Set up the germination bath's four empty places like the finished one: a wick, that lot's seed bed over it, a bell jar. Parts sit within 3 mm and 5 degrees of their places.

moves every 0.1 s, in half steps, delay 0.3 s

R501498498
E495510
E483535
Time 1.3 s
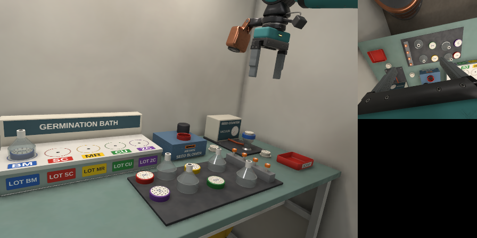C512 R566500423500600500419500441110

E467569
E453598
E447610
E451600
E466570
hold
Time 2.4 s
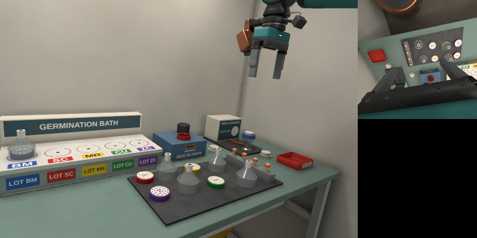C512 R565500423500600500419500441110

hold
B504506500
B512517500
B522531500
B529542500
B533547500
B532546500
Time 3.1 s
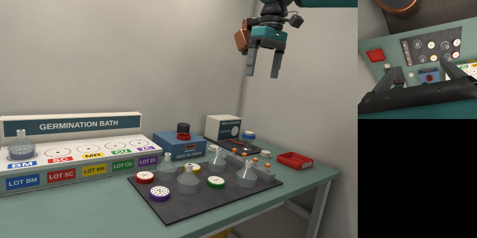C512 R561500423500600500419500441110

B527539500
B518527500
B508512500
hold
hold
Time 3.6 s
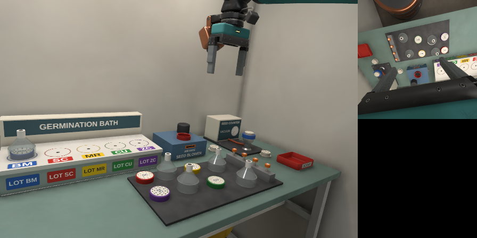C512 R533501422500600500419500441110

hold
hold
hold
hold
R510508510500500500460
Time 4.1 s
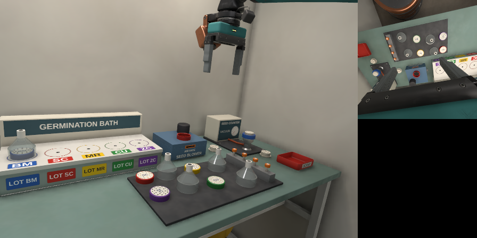C512 R533500422500600500419500441110

R520522524500500500460
R536550546500500500460
R552576565500502500460
R562598578500502500470
R565608584500504500500
R567614585
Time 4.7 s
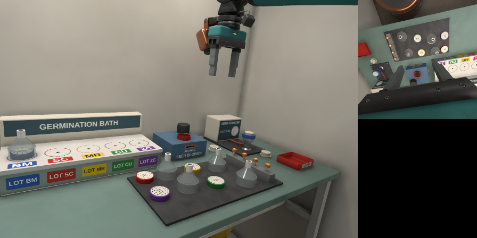C512 R535503425500600500419500441064

R566614584502504501500
R566616583
R566616583502504501500
R564618583
R561620581
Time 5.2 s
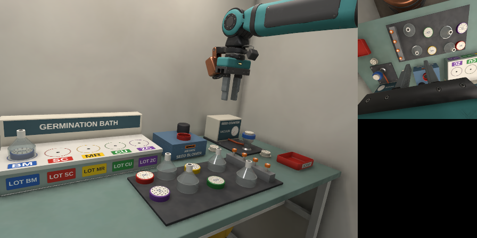C512 R548525442500600499418499443034

R557624573501502498500
R550626562
R536612546
R524592528
R513562513
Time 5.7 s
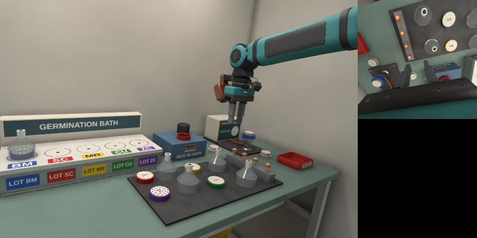C512 R558546456499600499417499444034

R505538503
hold
R501508498
hold
hold
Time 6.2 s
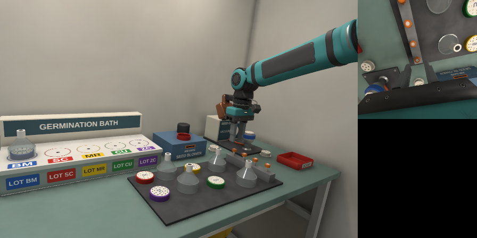C512 R563564462500600499417500444034

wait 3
R499496497
hold
hold
R499508497
R501520498
R501534498
R501540498
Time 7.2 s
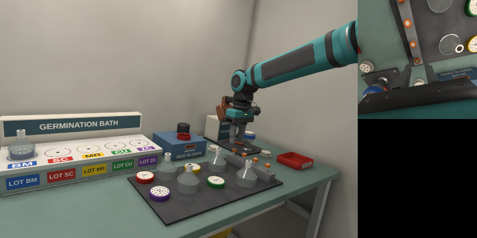C512 R563565462500600500417500445034

R501538498
R499528497
R499516497
hold
hold
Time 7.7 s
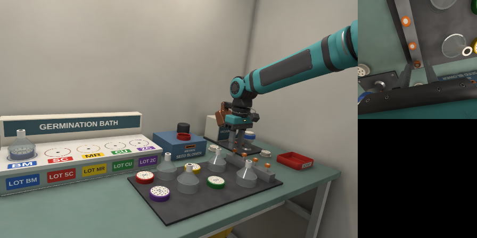C512 R563571462500600500417500445034

R501498498502500501479
hold
hold
R501498498500500500500
hold
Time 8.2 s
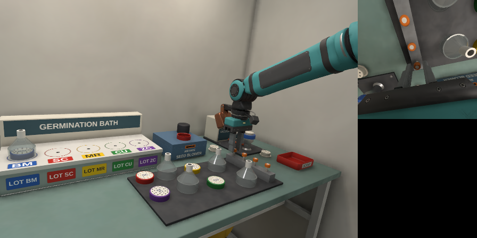C512 R563573462500600500417500445017

R501498498500500500495
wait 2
R499476497
R499454497
R499430497
R495422497
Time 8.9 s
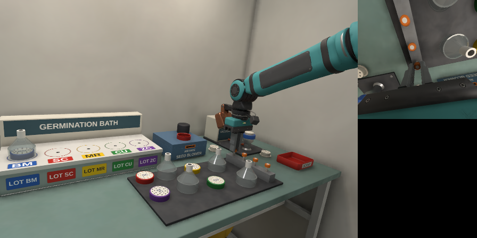C512 R563573462500600500417500444017

R472430488
R441442480
R404458467
R377468457
R360478450
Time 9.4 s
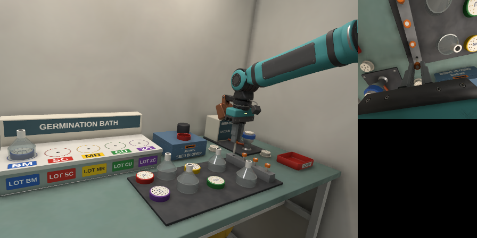C512 R562562462500600500417500445017

R354484448
R352486447
R351488446
R351488446
R350490448
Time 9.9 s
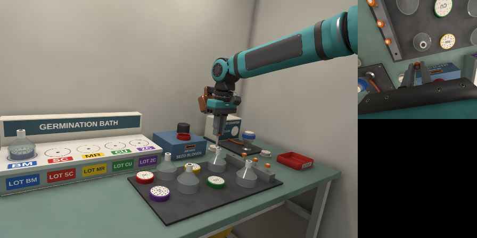C512 R541556455500600500417500445017

R351490449
R351490449
R352490447
R352490447
R352490447
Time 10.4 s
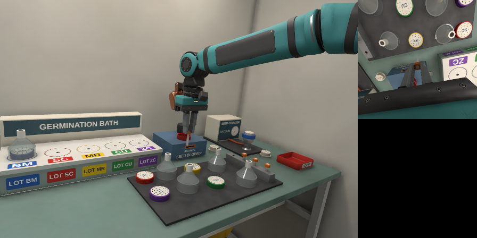C512 R510554444500600500417500445017

R351490449
R351490449
R351490449
R352490447
R352490447
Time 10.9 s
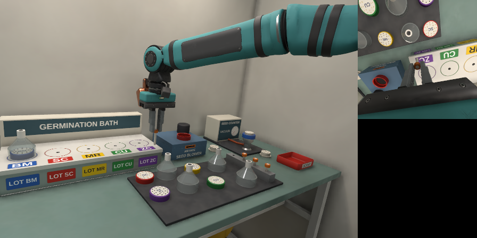C512 R484553435500600500417500445017

R354490448
R354490448
R353490450
R353492450
R355496451
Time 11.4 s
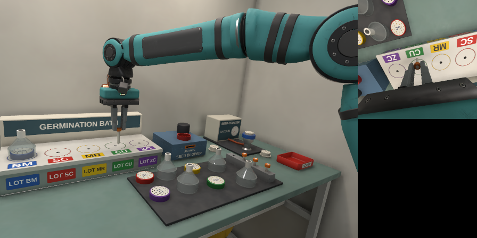C512 R453551425500600500417500444017

R362502451
R388510459
R417518469
R455520482
R479518491
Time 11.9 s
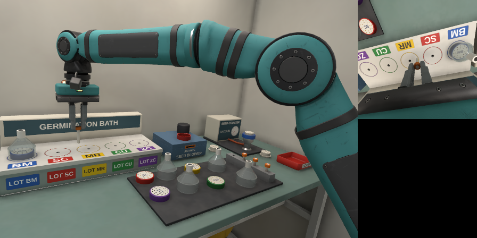C512 R427551417500600500417500445017

hold
R500506500
hold
hold
hold
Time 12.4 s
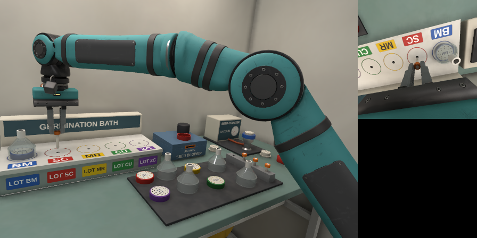C512 R416554413500600500417500444017

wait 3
R504496501
R506496502
hold
hold
R503496499
hold
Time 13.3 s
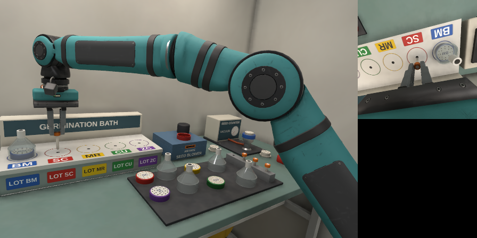C512 R417555413500600500417500445017

hold
R504502498
R502508497
R502516497
R501520498
R503530499
R504540501
R504550501
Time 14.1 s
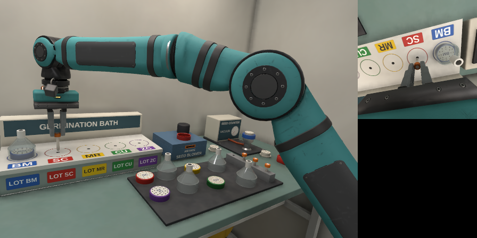C512 R417556413500600500417500444017

R504552501
R503542499
R503528499
R503514499
hold
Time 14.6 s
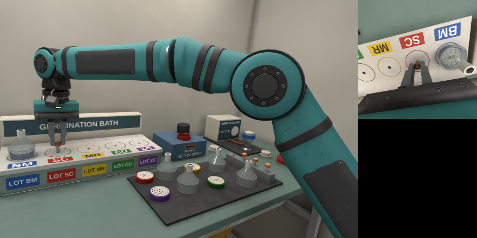C512 R417564413500600500417500445017

hold
hold
hold
R503496499500500500513
hold
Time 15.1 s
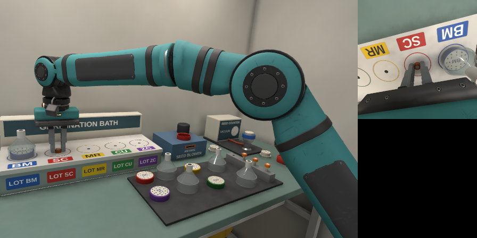C512 R417568413500600500417500445017

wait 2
R503488499
R503472499
R506460502
R517458504
R544464510500500500504
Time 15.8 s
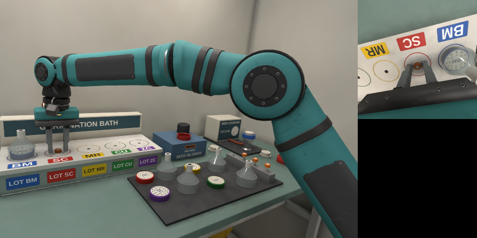C512 R417568413500600500417500444030

R580474520
R615480529
R638484534
R649488537
R651492536
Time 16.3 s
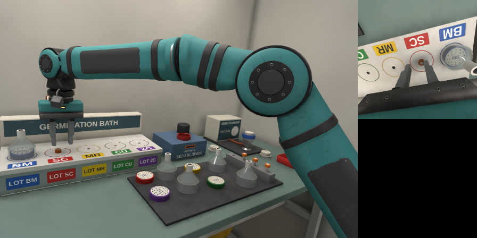C512 R423562415500600500417500445034

R653494537
R653494537
R653494537
R653494537
R653494537
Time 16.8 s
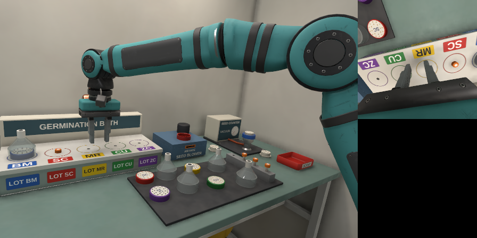C512 R451561422500600500417500445034

R653494537
R653494537
R653496537
R653496537
R653496537
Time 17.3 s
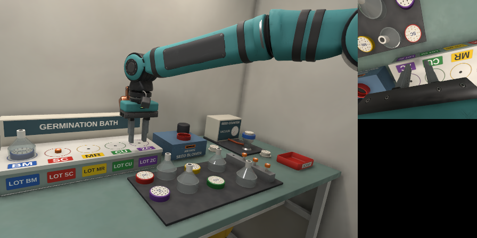C512 R477560428500600500417500445034

R653494537
R653494537
R653496537
R653496537
R653496537
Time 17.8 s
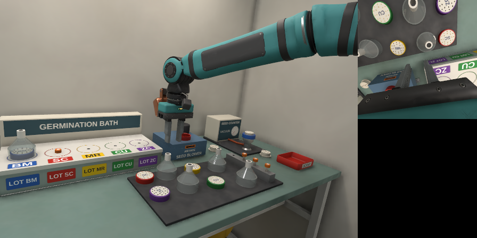C512 R505560435500600500417500445034

R653496537
R653496537
R650496538
R650500538
R647504536
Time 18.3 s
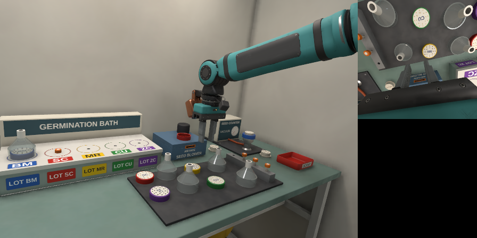C512 R537560443499600500417499445034

R630512532
R602520524
R567524516
R536522507
R515516503
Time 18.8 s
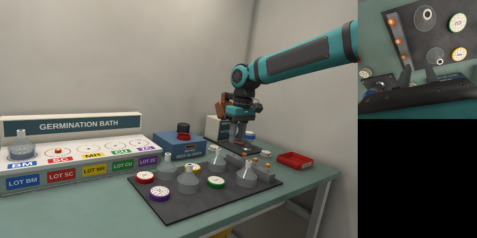C512 R562560450499600500417499445034

R506508499
hold
hold
hold
hold
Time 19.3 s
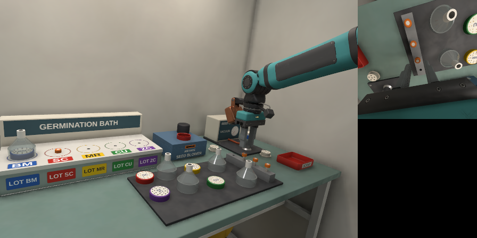C512 R570564452500600500417500445034

hold
R498498496
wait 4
R500510500
R500522500
R500536500
R501542498
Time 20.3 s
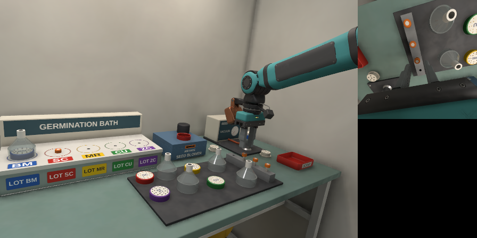C512 R570565452500600500417500444034

R501538498
R501530498
hold
hold
hold
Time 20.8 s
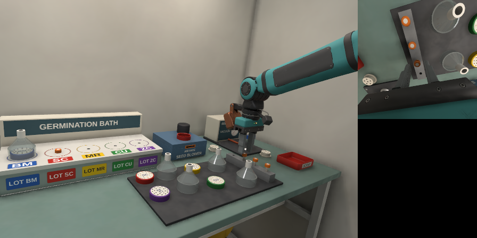C512 R570571452500600500417500444034

R499498497500500500479
hold
hold
R501498498
hold
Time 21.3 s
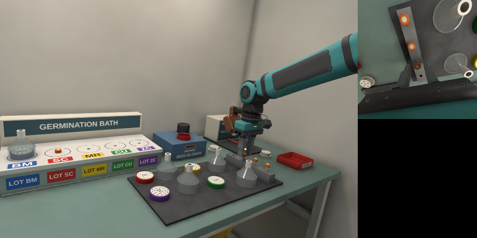C512 R570573452500600500417500445032

R501498498500500500495
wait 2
R501478498
R501454498
R498424499
R491402496
R463402490
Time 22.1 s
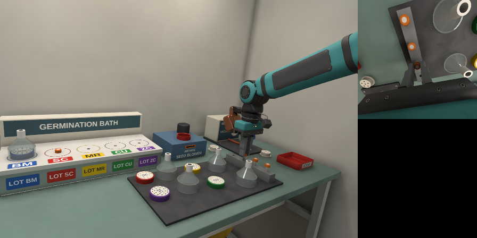C512 R570571452500600500417500444017

R429410484
R395432478
R369452473
R357470469
R352480469
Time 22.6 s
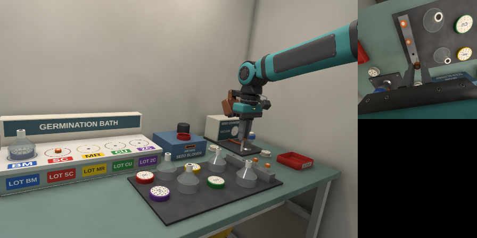C512 R564556451500600500417500444017

R351488468
R351492468
R349492467
R349494467
R349494467
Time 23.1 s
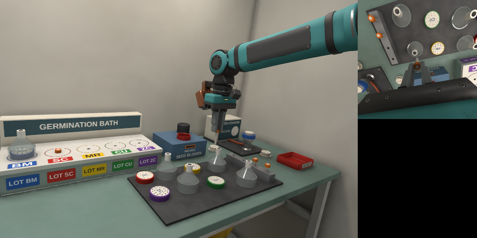C512 R537550446501600500417501444017

R350494469
R350494469
R350494469
R351494468
R351494468
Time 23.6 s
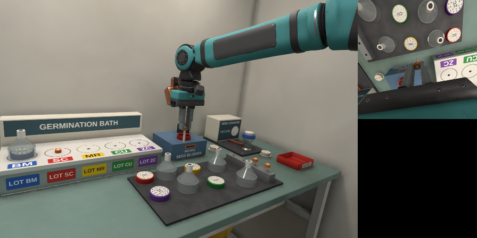C512 R508550440501600500417501444017

R351494468
R351492468
R350492469
R352494469
R352494469
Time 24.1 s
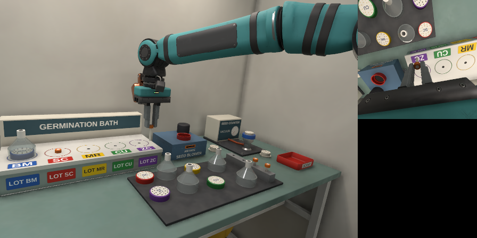C512 R480549434501600500417501444017

R354496470
R357500469
R369510473
R401524479
R435536486
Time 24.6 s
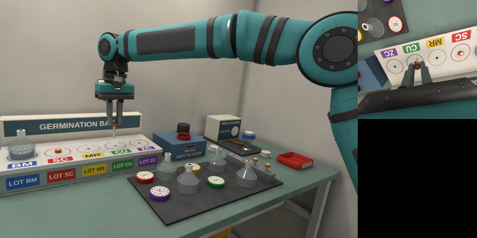C512 R451548428501600500417501445017

R468534493
R489526498
R498516499
hold
hold
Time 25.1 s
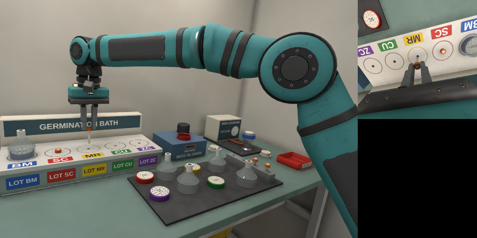C512 R435554425500600500417500445017

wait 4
R504496501
hold
hold
R504502501
R503508499
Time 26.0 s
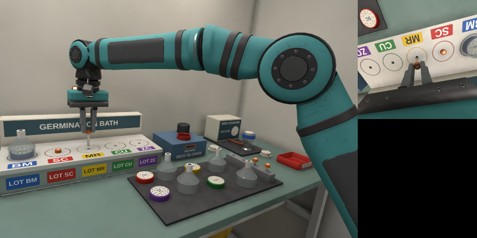C512 R435555425500600500417500444017

R503516499
R503520499
R503530499
R503540499
R504550501
